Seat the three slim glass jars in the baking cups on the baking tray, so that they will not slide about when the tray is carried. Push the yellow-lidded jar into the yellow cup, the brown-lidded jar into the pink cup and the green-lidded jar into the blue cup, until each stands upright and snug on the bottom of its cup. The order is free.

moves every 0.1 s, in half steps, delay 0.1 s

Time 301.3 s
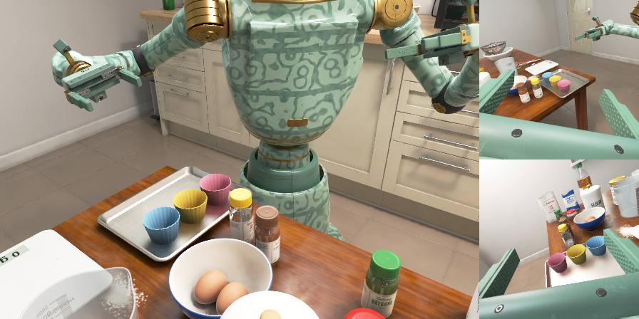C529 R432560438571506429430518431110e421568543 L581541441403506477481536591110e647590501

hold
Re506516495
Re514534488
R500500503e520544482
Re522548476
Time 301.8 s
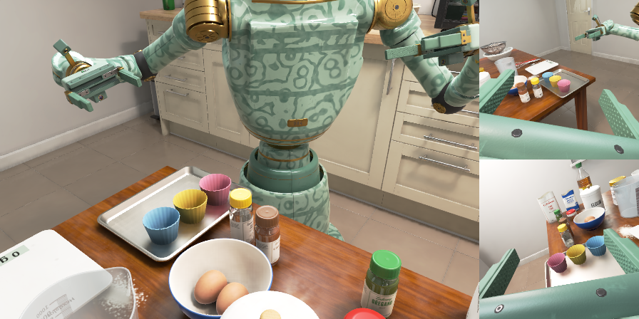C529 R432560438571506429430518431110e424574541 L581541441403506477481536591110e647590501

R509502494502500501470e518540476
R529506477505502504500e508524481
R551510460508506506500
R569514446510508510500
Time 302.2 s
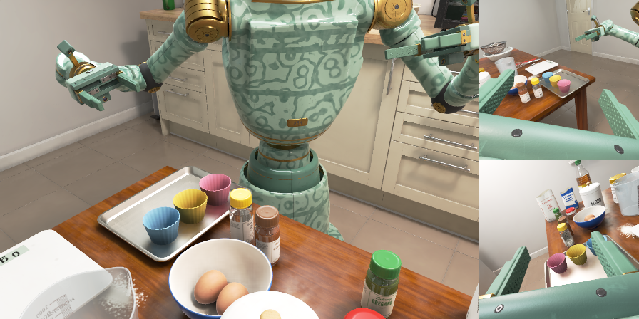C529 R438561433569510428428518433080e426580536 L581541441403506477481536591110e647590501

R580518437513508512500
R585520433516510512500
R586520432518512513500
R586518432517512514500e453478429
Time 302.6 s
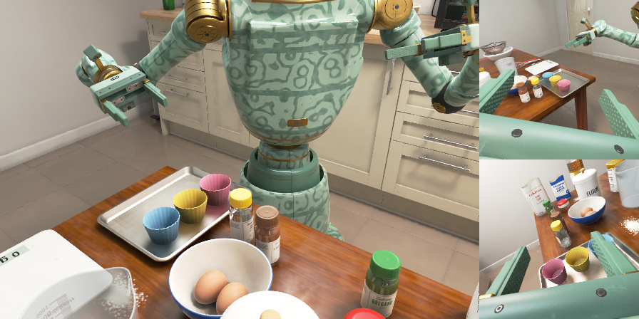C529 R459565417562526426421519441080e419577528 L581541441403506477481536591110e647590501

R586518432517512514500e452476406
R586518432518514516500e450466385
R582516438517514514500e458460374
R570512447515512513500e474462375
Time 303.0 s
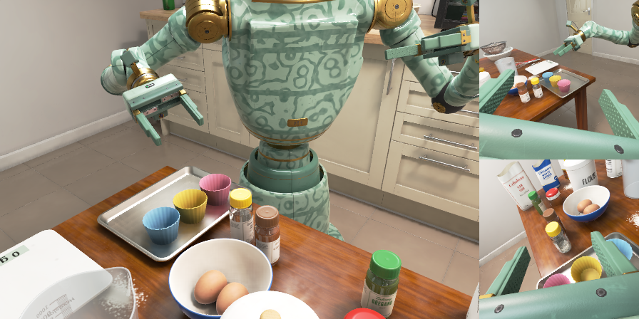C529 R475568405553539425416517449080e409570504 L581541441403506477481536591110e647590501

R564510452515510511500e488464380
R557510455513510509500e507474384
R554512455515510511500e531502389
R557514455515508511500
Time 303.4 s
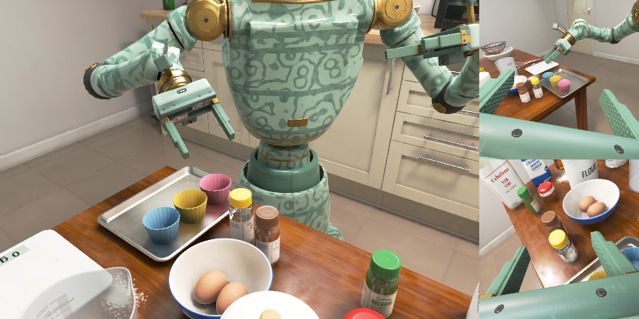C529 R489571393543552426410515458080e411567480 L581541441403506477481536591110e647590501

R562512456515508511500
R564510460515508511500e559504397
R565508458512506511500e541454399
R568512453513508512500e539418395
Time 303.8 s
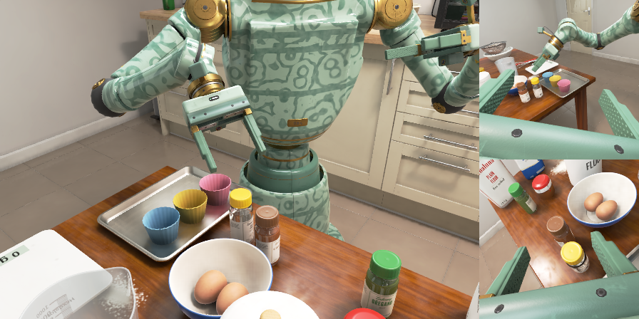C529 R501574385535561429407512464080e422566457 L581541441403506477481536591110e647590501

R573512447516510512500e562418394
R581514442518510513500e587440400
R586516439518510513500e603450412
R588516440516510512500e609444424
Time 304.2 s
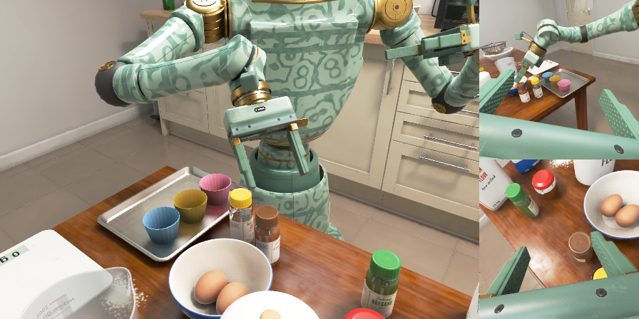C529 R517577372523572435404506473080e440552436 L581541440403506477481536591110e647591501

R589514441515508511500e614436437 L500498503
R588514443515508511500e618438449
R585512443511506508500e623444463
R575512451508504503500e606464480
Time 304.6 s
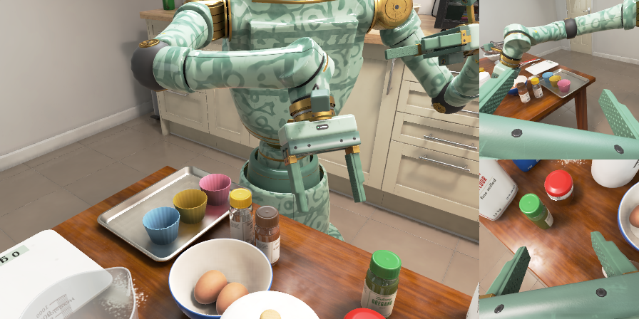C529 R535580358512580441402500479080e465539425 L581541441403506477481536591110e647591501

R559508463503502500500
R535506479501500498500
R516504492
hold
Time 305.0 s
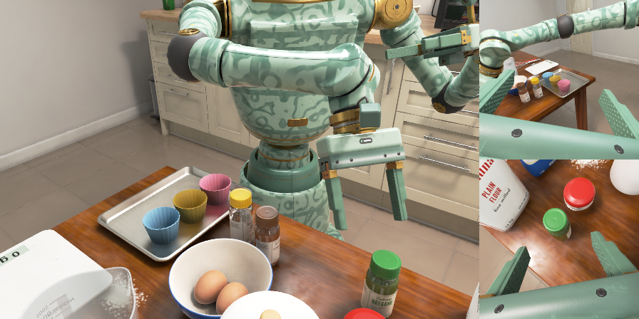C529 R544581353511581442402499480080e477537424 L581541441403506477481536591110e647590501

L499498502
hold
R503512490
R506530475
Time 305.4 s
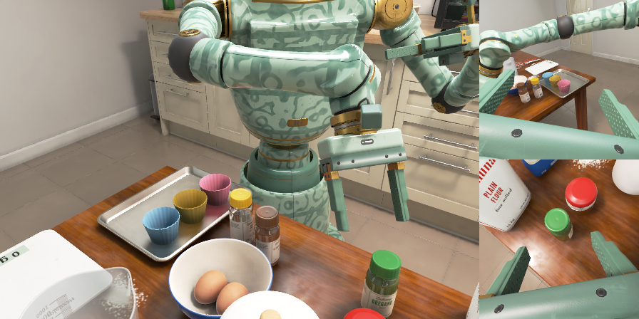C529 R544582352511581442402500480080e477538424 L581541441403506477481536591110e647590501

R507546463
R509556457
R508552461
R508542471
